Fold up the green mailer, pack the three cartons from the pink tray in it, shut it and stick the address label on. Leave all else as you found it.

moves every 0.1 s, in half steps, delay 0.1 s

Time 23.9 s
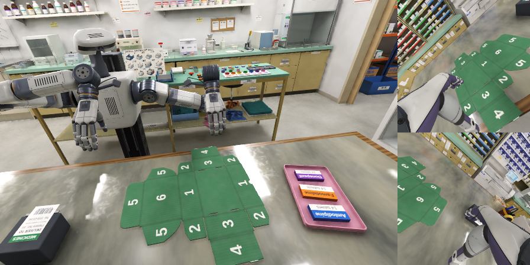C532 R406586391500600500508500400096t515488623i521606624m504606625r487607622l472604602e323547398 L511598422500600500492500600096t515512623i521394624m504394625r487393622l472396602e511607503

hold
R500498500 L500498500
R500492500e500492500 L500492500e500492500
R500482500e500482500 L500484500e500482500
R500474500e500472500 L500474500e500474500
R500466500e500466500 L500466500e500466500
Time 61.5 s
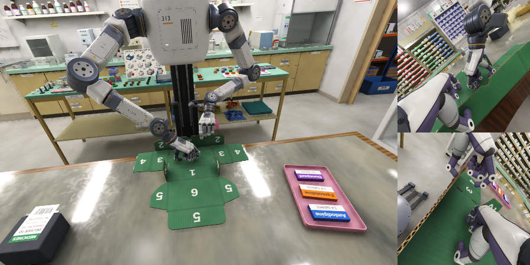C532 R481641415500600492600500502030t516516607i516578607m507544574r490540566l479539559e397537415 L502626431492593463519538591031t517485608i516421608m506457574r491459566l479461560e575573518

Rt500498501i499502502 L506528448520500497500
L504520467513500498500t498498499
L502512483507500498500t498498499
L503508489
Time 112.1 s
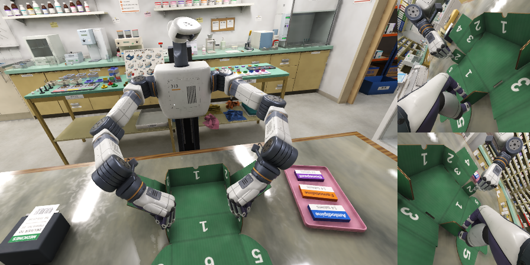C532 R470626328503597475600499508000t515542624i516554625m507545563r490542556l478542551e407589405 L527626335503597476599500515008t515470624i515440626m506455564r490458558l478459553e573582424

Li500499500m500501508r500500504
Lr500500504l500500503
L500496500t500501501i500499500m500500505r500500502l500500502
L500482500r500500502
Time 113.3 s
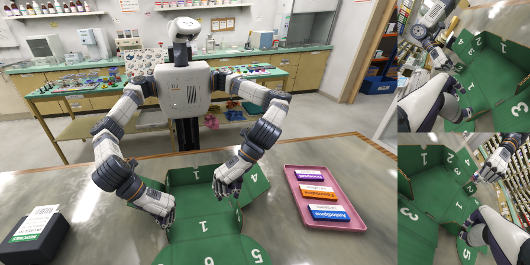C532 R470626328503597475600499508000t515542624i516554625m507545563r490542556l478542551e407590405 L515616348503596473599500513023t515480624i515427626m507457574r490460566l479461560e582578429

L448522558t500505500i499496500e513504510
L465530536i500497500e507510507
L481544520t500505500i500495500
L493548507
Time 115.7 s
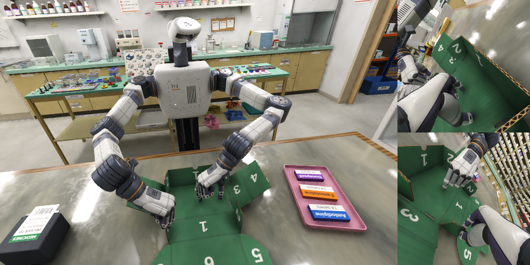C532 R470625329503597475600499508000t515542624i516554625m507545563r490542556l478542551e407589405 L505636359503596472599500511037t514489624i515418625m507457574r490460566l479461560e583587431

R505492513499502499500 L504530498501500499500e500504500
R508486524496504499500 Lt502499500i501498500e502512504
R509484537494506497500 Lt503498500i502498500
R511484546493508496500 Lt503498501
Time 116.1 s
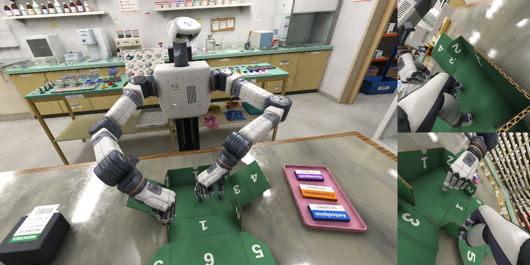C532 R471623332503596473600499506000t514542624i516555625m507545563r490542556l478542551e401591407 L505636359503596471599501512037t513490624i514419625m507457574r490460566l479461560e584587431

R511488552493510496500
R510496556491510495500t504519492i504479490r500501500 Lt503498501i501498501
R511504558493512493500e445516525 Lt504498501
R514514555496512493500e454512522
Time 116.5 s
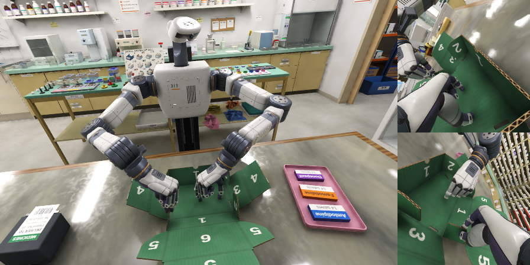C532 R472622342503594466600496499000t513542624i516555625m507545563r490543556l478542551e390595412 L504636359503596472599500512037t514490624i515419625m507457574r490460566l479461560e583587431

R514520549503510494500e471512516 Lt504497501
R514524535516508498500 Li500497501
R513524524528506499500
R513532512528504502500 L506532497t505497500
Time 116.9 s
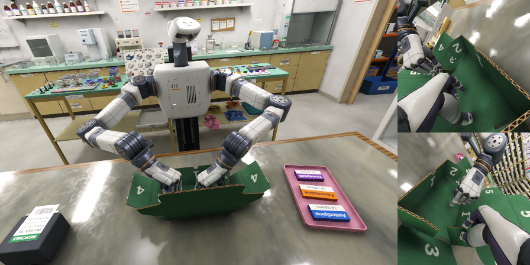C532 R473624350503594467599494492000t513542624i516555625m507545563r490543556l478542551e386596414 L504636359503596471599500512037t514489625i515419625m507457574r490460566l479461560e583587431

R510540507521502501500t506520492
R506542503513500501500 Li500497500
R501540499507500501500 Lt506498500
R500534494
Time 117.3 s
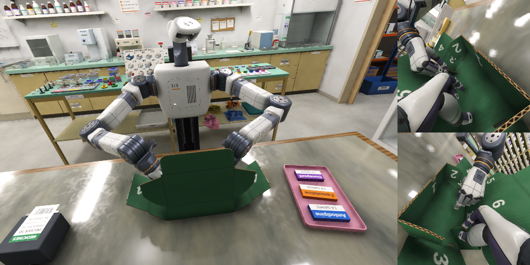C532 R475628353503598479599495489000t516542624i516554625m507545563r490543556l478542551e389597413 L505636360503596471599501511036t513488625i515417626m507457574r490460566l479461560e584587431

hold
Rt501521490i504481491 Lt507499500i501498500
hold
hold
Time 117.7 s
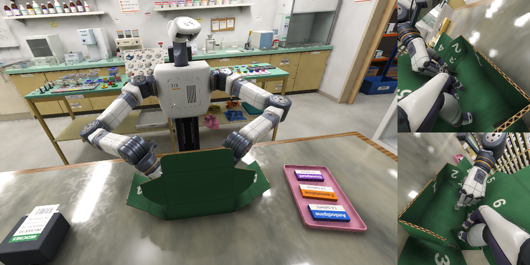C532 R475628353503598479599494489000t517542624i516554625m507545563r490543556l478542551e389598413 L505636360503596471599501511036t513488624i515417625m507457574r490460566l479461560e583587431

L501528496t508499500
L503514497
L501494496
L501458496
L501420496t504500501i500501500e504456496
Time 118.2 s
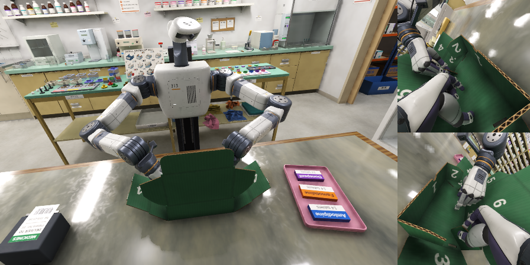C532 R476629352503598479599494489000t517543623i516555625m507545563r490543556l478542550e388598413 L505635360503596472599500511036t520488624i516416626m507457574r490460566l479461560e584586431

L506402500501498501500t496501500e510450501
L513412504503494506500t494503500i499500500e516458507
L527438512506486511500e532472522
L541460520509478517500t497503500i500498500
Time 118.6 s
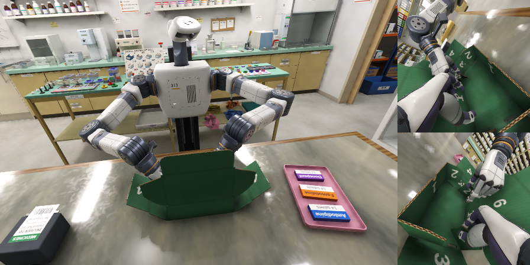C532 R475629352503598479599494489000t517543623i516555625m507545563r490543556l478542550e389597413 L506619360502596473599501513037t518488624i515416625m507457574r490460566l479461560e585579431

L550476529513472521500i500499500
L556482531513468524500t499503500i500498500
L556488531513468524500t500502500
L557488533512468522500t500503500i500497500
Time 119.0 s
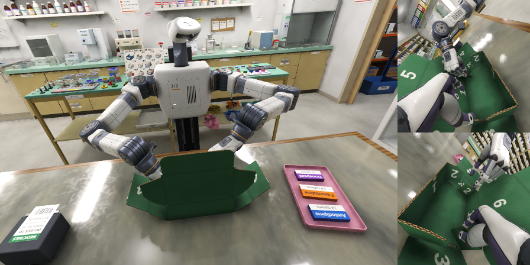C532 R476629352503598479599494489000t517543623i516555625m507545563r490543556l478542550e388598413 L516612367493598480593514533041t515492624i515415626m507457574r490460566l479461560e598578444

L554488533512470522500
L554486533512470522500t500503500i500497500
L556488534513468524500
L557488533513468524500t500503500i500498500
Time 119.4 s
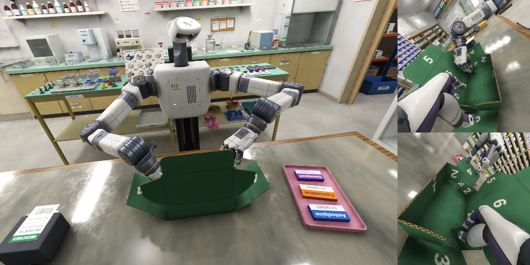C532 R476629352503598479599494489000t517543623i516555625m507545563r490543556l478542550e388598413 L526608375481597485581524553046t515495624i515411626m507457574r490460566l479461560e608578457

L557490533513468524500e537488577
L554492530513470524500t500502500i500498500e531488574
L553496526512468522500
L550502520512470522500
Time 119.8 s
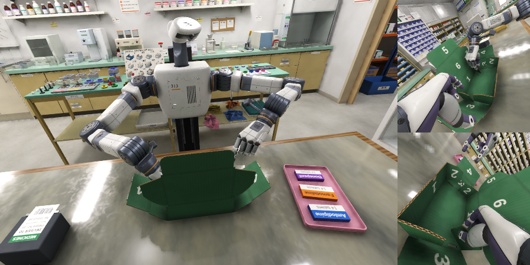C532 R476629352503598479599494489000t517543623i516555625m507545563r490543556l478542550e389598413 L537605382469594487563531571049t515497624i515410626m507457574r490460566l479461560e615577473

L547510512512470522500
L544516506513470524500
L540518505513468524500
L541520506513468524500
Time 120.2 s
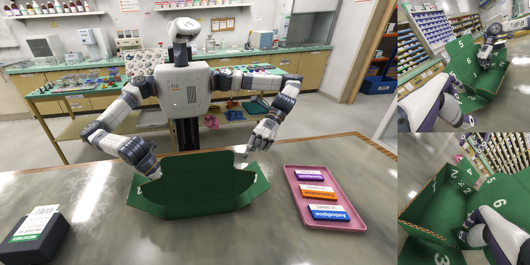C532 R476629352503598479599494489000t517543623i516555625m507545563r490543556l478542550e388598413 L545607385457589487541532585049t515497624i515409626m507457574r490460566l479461560e618577483

L541520506512468522500
L541522503512468522500
L540520502512470522500
L538518503513470521500
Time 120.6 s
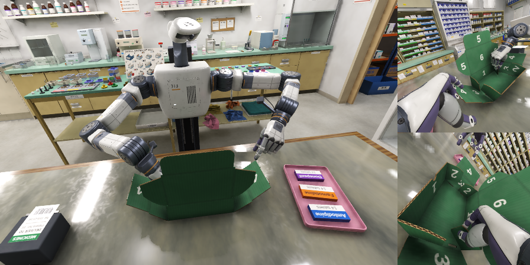C532 R476629352503598479599494489000t517543623i516555625m507545563r490543556l478542550e389598413 L553610387447583483517530594049t515497624i515409626m507457574r490460566l479461560e619576492

L530516504512476517500
L521512501507484513500
L511508497503492506500
hold
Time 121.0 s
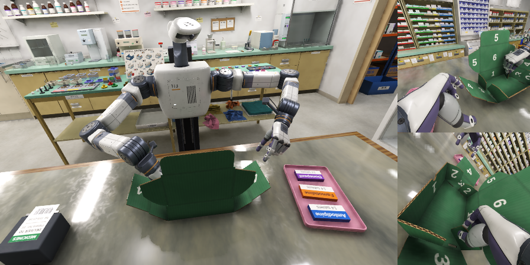C532 R476629352503598479599494489000t517543623i516555625m507545563r490543556l478542550e389598413 L558612388441578480500525597049t515497624i515409626m507457574r490460566l479461560e619575496

hold
L501504496
hold
hold
L497514492504496504500
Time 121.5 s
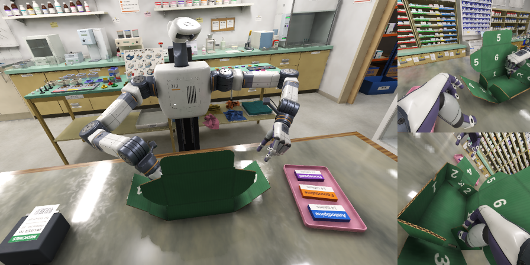C532 R476629352503598479599494489000t517543623i516555625m507545563r490543556l478542550e389598413 L558612388441578479499525597049t515497624i515409626m507457574r490460566l479461560e619575497

L494526489506490508500
L490544485509484514500
L488556483510478518500
L490552485510480515500
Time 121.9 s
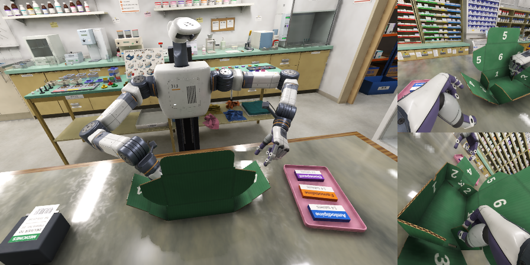C532 R476629352503598479599494489000t517543623i516555625m507545563r490543556l478542550e389598413 L556619386437574477488519597049t515497624i515409626m507457574r490460566l479461560e619577494

L491538489507486513500
L494520492504492507500
hold
hold
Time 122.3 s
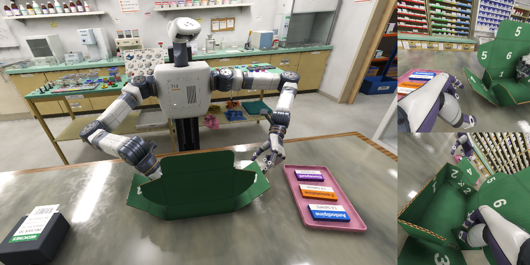C532 R476629352503598479599494489000t517543623i516555625m507545563r490543556l478542550e389598413 L555623385434571475480515597049t515497624i515409626m507457574r490460566l479461560e619578493

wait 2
L503504494
L503506491
hold
L501506493
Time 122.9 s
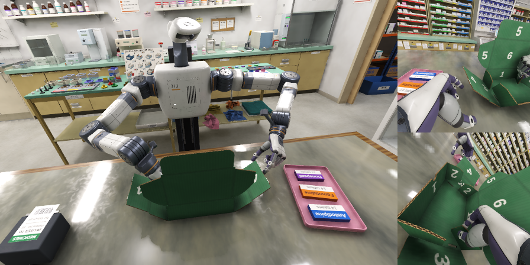C532 R476629352503598479599494489000t517543623i516555625m507545563r490543556l478542550e389598413 L555623385434571475480515597049t515497624i515409626m507457574r490460566l479461560e619578492

hold
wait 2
R497530494513500504500 L489500495500500500500
R498534493523500505500 L476496493499498499500
R500538492528500505500 L459490494496496493500
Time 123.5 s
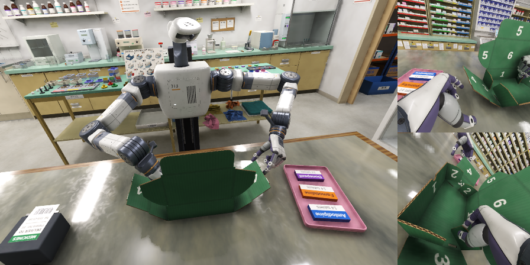C532 R475629352503598480599494489000t517543623i516555625m507545563r490543556l478542550e389598413 L555623385434571475480515597049t515497624i515409626m507457574r490460566l479461560e619579492

R500540492528500505500 L449488493490492487500
L443484493483488481500
R497542494514498505500 L442482494478484476500
L443482496477482475500e489526456
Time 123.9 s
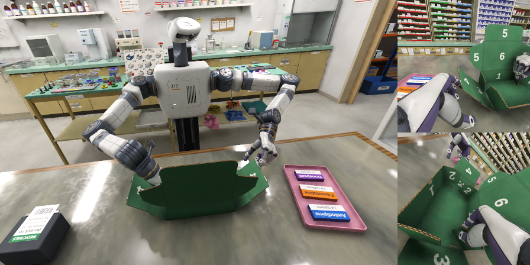C532 R476628352503600492599496488000t517542623i516555625m507545563r490543556l479542550e393596411 L546621385441574467477524594049t515497624i515409626m507457574r490460566l479461560e618581488

L446486496475480474500e485534447
L449494495477478472500
L453502497480478472500
L459508499480478472500
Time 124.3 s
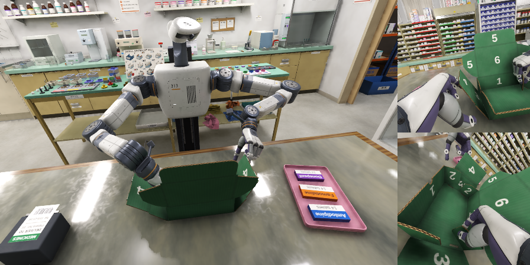C532 R475628352502600492599497489000t517542623i516555625m507545563r490543556l479542550e393596411 L535617385463576446470545584050t515497624i515409626m507457574r490460566l479461560e614591475

L465512499480478472500
L470514502480478472500
L475516501478478474500
L475516501481476476500
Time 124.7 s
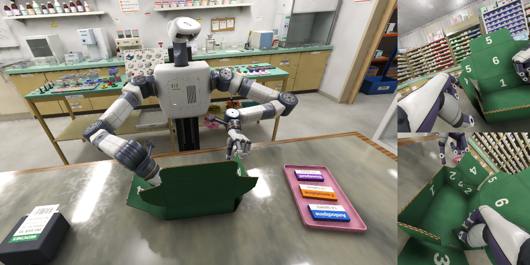C532 R475628352502600492599497489000t517542623i516555625m507545563r490543556l479542550e393596411 L529618386486571431469563571050t515497624i515409626m507457574r490460566l479461560e605603463

L473514496487472479500e435554435
L470506488500474486500i501501500
L471502475510478493500
L482498458523490499500
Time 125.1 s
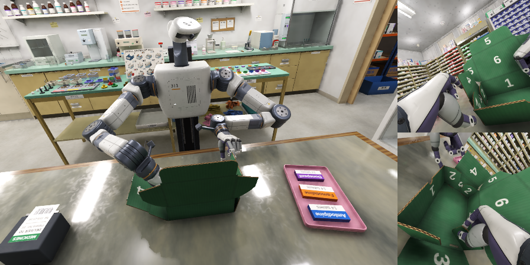C532 R475628352502600492599497489000t517542623i516555625m507545563r490543556l479542550e393596411 L524619386506567426465571561049t515497624i515409626m507457574r490460566l479461560e593612451

L496494446527500504500
L504492446524504504500
L503496456517504502500i500499499
L501500470
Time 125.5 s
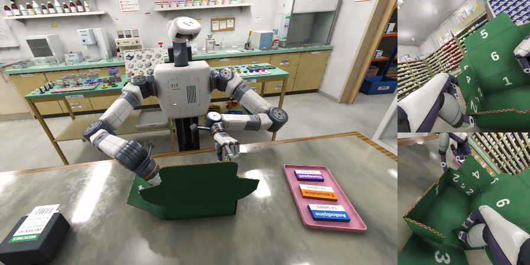C532 R475629352502600492599497489000t517542623i516555625m507545563r490543556l479542550e393596411 L523617379506576436463562570050t515498624i515410626m507457574r490460566l479461560e590609447

Lt501499500
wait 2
Lt502498500i500500501
hold
L500508492
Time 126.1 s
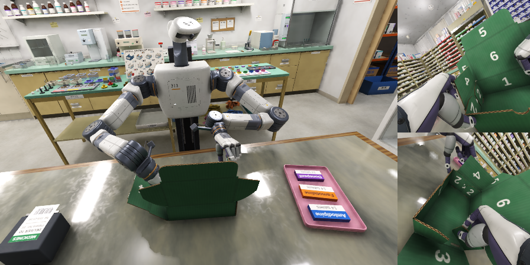C532 R475629352502600492599497489000t517542623i516555625m507545563r490543556l479542550e393596411 L522617376505579438464559572051t515498624i515408625m507457574r490460566l479461560e590608446

hold
L500508492
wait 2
L500506492t501498501i499501500
R498540496 L497506492
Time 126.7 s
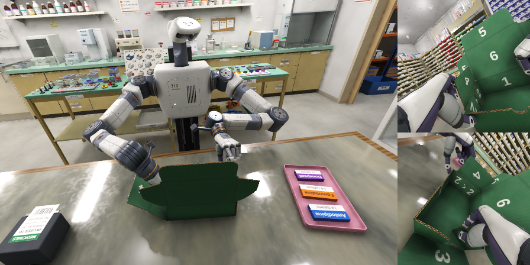C532 R475629352502600492599497489000t517542623i516555625m507545563r490543556l479542550e393596411 L522617376505579438464559572050t515498624i515408625m507457574r490460566l479461560e590609446

R498544496 L494506492
R498546496 L494506492i500501500
L498506487501502501500t501500500i501502500
R498548493 L505506483501504501500i501501500m500500499l500500499e510488501
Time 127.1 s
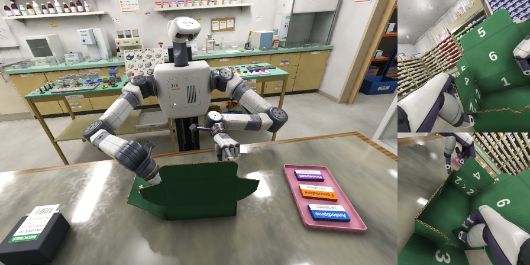C532 R476629352502600492599497489000t517542623i516555625m507545563r490543556l479542550e393597411 L521617376505579438464559572049t515497625i514409625m507457574r490460566l479461560e589609446

L512506479501506501500r500500499
L516506477501508499500m500500498
L517506480501508499500t500499500i500501500
R497544494 L514506483r500500499l501500499
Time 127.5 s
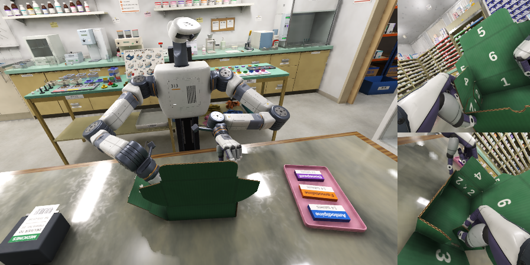C532 R476630352502600492599497489000t517542623i516555625m507545563r490543556l479542550e393597411 L523617373503579439467559574049t516498625i515410625m507457573r490460565l478461559e593606448

hold
hold
hold
L503506489501510499500
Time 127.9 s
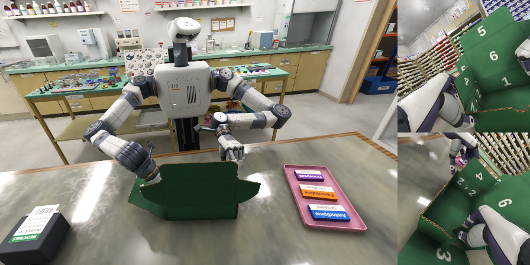C532 R476630352502600492599497489000t517542623i516555625m507545563r490543556l479542550e394597411 L524617373502579438468559574049t515498625i515411625m507457572r490460564l479461558e594606448

L504506487503520497500
L504504484503530494500
L500504486503536491500r500500501l500500501
L494506486503538489500m500500501
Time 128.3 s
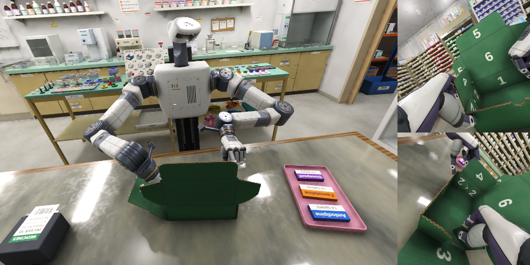C532 R476630352502600492599497489000t517543623i516555625m507545563r490543556l479542550e394597411 L524617372495579439481559579049t515498625i515411625m507457572r490460564l479461558e598603452

L488506489505538486500
L486508489508536483500i501499500e519464509
L483510486511536480500e513458498
L483514486514532477500i502499500
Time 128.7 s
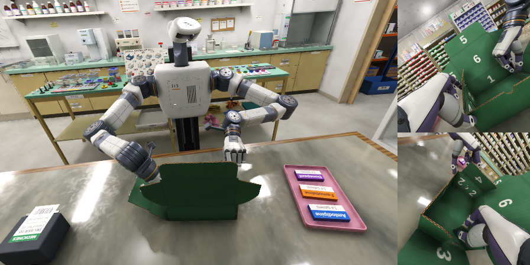C532 R476630352502600492599497489000t517543623i516555625m507545563r490543556l479542550e394597411 L522618371490583445510556582049t515498625i513411625m507457573r490460565l479461559e604595456

L483520486516528474500
L483526486519522471500
L483530483519516468500
L484534482522508466500
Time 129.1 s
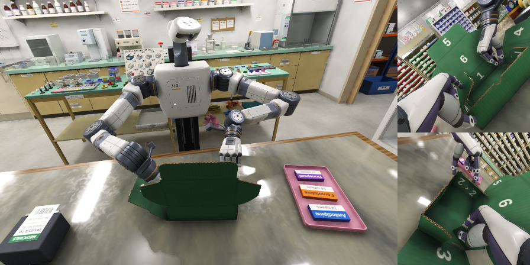C532 R476630352502600493599497489000t517543623i516555625m507545563r490543556l479542550e394597411 L520621370498589455532543584049t515498625i514410625m507457573r490460565l479461559e602589451

L487536482520500464500
L491534480522494463500
L494532480523492464500e452474440
L497528483525490466500
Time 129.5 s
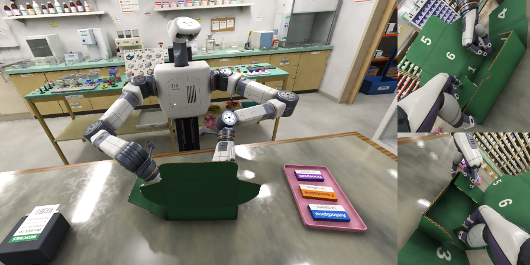C532 R476630352502600493599497489000t517543623i516555625m507545563r490543556l479542550e394597411 L518625368520592466538524589050t515499624i515410625m507457573r490460565l479461559e594586440

L500524483526488467500
L500522483529486467500
L502518483530486471500
L502514483532484475500
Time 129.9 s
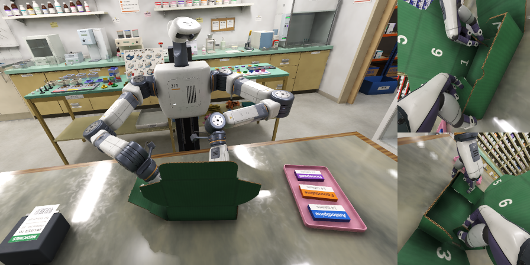C532 R476630352502600493599497489000t517543623i516555625m507545563r490543556l479542550e394597411 L518628367541590484534501594051t516499625i515410625m507457573r490460565l479461559e583581430

L505512483533484479500
L507508484534482482500
L508508486531480488500
L510508490524482492500t499499500
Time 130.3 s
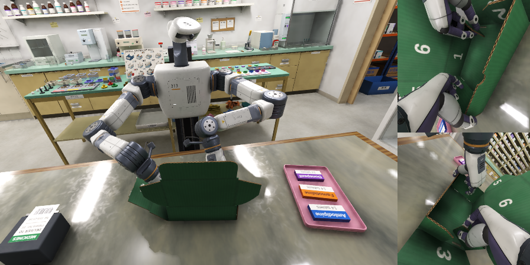C532 R476630352502600493599497489000t518543623i516555625m507545563r490543556l479542550e394597411 L520628366552585509521477595050t516498625i515409625m507457573r490460565l479461559e573578424

L508506494515488495500t499502500i499498501
L507504498507498498500t499503500i499496501m500500501r500500501l500500501
L507506498503506500500t500505500i500495500
L511506497500516500500t500504500i500495500
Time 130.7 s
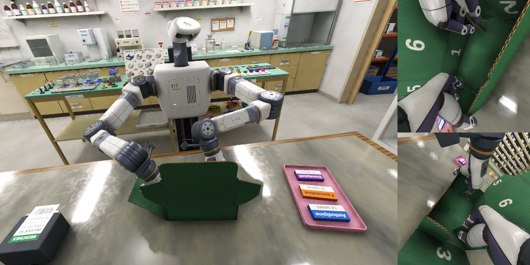C532 R476630352502600493599497489000t518543623i516555625m507545563r490543556l479542550e394597411 L521628367553583516517471594054t515501624i515407626m507457574r490460566l479461559e571578423

L514506497501526499500t500503500i500495499
L515504495503534500500
L517504494507540501500t500499500i499499500e536492520
L517504491507542501500t500498500i499501500m500500499r500500499l500500499e537488522
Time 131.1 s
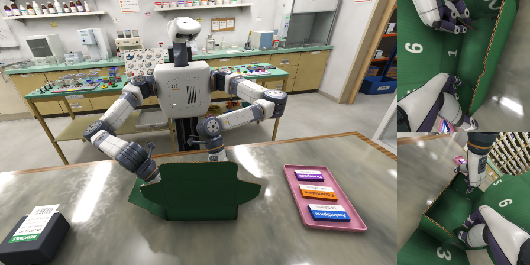C532 R476630352502600493599497489000t518543623i516555625m507545563r490543556l479542550e394597411 L523628368556583505537469588061t515505624i516401625m507457574r490460566l479461560e577578426

Re506508500 L518504490507542501500
L517504488509540503500
L517502488509540503500m500500501r500500501l501500500
L515506487509540503500i500502500r500500501
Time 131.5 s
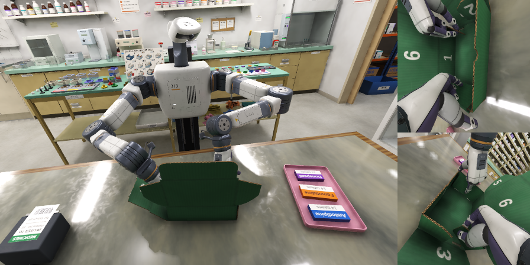C532 R476630352502600493599497489000t518543623i516555625m507545563r490543556l479542550e393597411 L526627366555583494560466573059t515503624i515401625m507457573r490460565l479461559e583576430

L518506487509540503500
L519508483510540504500i500503501
L519508483511540503500i500504501m499499502
L521510481511540503500m499499503
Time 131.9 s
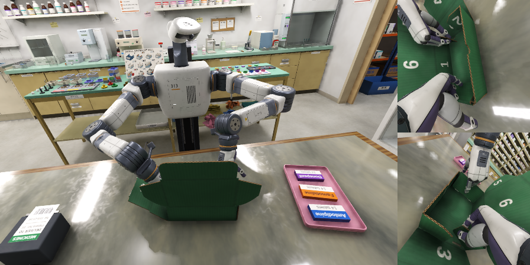C532 R476630352502600493599497489000t518543623i516555625m507545563r490543556l479542550e394596411 L528626364551585484578464552059t515503624i515401625m506457572r490460566l479461559e587576432

L519510483511540503500
L519512480514538503500i500504501
L518514478516538504500i500504501m500500504
L516514477516538504500
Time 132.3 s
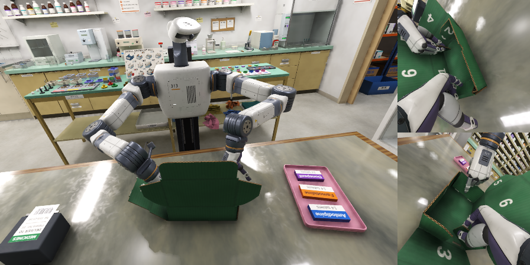C532 R476630352502600493599497489000t518543623i516555625m507545563r490543556l479542550e394596411 L529626362544587477589462526059t515503624i515402625m506456572r490460566l479461559e587577433

L516516477516538504500i501505501
L517516480514532503500m500500505
L515516481513526501500
hold
